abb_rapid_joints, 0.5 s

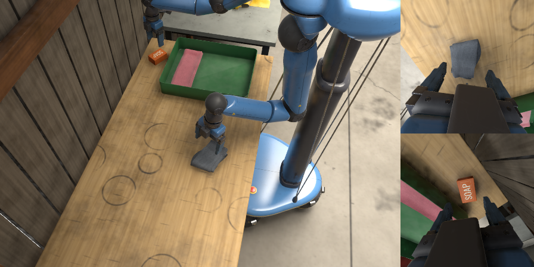R joints 2 48 43 0 -91 -57, 690 -232 127, 0 0 -100, 83 -56 0, 74. L joints 25 -16 133 0 -110 34, 314 324 127, 9 5 -99, 85 -52 5, 94. Torso joints 736. Base. Camera 185 1074 1222, 12 -58 -81, -98 -21 0
T_ROB_R: MoveAbsJ [1.6,47.7,43.1,0.1,-90.9,-57.2], vmax, fine, tool0;
T_ROB_R: g_MoveTo 74.0;
T_ROB_L: MoveAbsJ [24.6,-16.3,132.6,-0.4,-110.4,34.0], vmax, fine, tool0;
T_ROB_L: g_MoveTo 94.0;
Set_torso [735.9];
Set_base [0.0,0.0,0.0];

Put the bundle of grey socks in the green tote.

T_ROB_R: MoveAbsJ [1.6,47.6,44.9,0.1,-92.6,-57.2], vmax, fine, tool0;
T_ROB_L: MoveAbsJ [24.7,-15.7,133.8,-0.3,-112.3,33.8], vmax, fine, tool0;
Set_torso [683.3];
